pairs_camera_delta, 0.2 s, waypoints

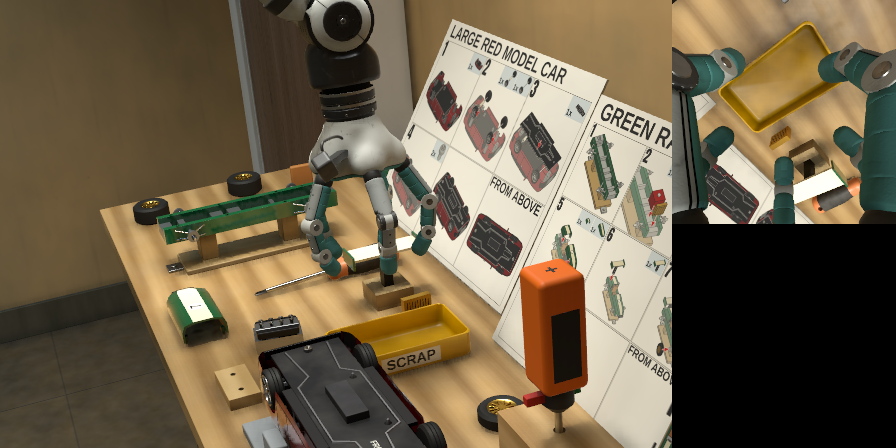R 39 27 1221, 16 96 25, -29 -20 94, 89, tips 0 -56 147, 49 -16 147, 30 41 147, -30 41 147, -49 -16 147. Base. Camera 628, -11 -92 -38

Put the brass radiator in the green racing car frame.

position x=+28 y=+13 z=+30 rotation rx=-1.7 ry=-1.4 rz=-1.3 grip=-5 thumb thumb_x=+0 thumb_y=+5 thumb_z=+0 index index_x=-2 index_y=+0 index_z=+0 middle middle_x=-1 middle_y=-1 middle_z=+0 ring ring_x=+1 ring_y=-1 ring_z=+0 little little_x=+2 little_y=+0 little_z=+0
